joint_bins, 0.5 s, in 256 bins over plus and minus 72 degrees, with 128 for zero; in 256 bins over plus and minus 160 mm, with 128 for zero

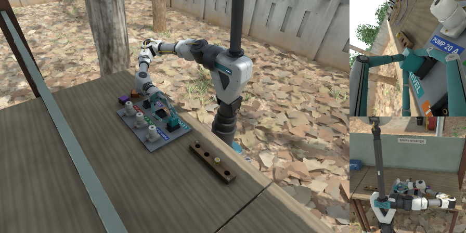R joints 69 73 -82 126 -32 35 -90, 426 -7 73, 0 96 -28, 2 -28 -96, 30, tips 0 -15 196, 24 8 198, -23 8 198. Torso joints 208. Base. Camera 897 639 775, -45 -60 -65, -80 60 1

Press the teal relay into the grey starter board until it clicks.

124 128 128 126 129 128 123 48 128 133 125 132 125 131 124 124 131 128 128 128 128
